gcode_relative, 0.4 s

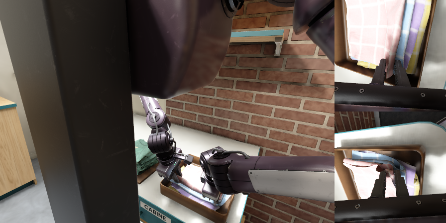R 264 -84 68, 43 3 -90, -90 -1 -43, 16. L 261 72 69, 43 -10 -90, -90 -1 -43, 17. Base. Camera -225 -207 530, 78 54 -32, 57 -82 1

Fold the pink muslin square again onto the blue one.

T1 G91 G1 X-11.3 Y0.8 Z29.5 A-0.5 B9.9 C-0.3 S28.2
T2 G91 G1 X-11.0 Y-0.4 Z28.8 A0.3 B10.1 C0.2 S29.0
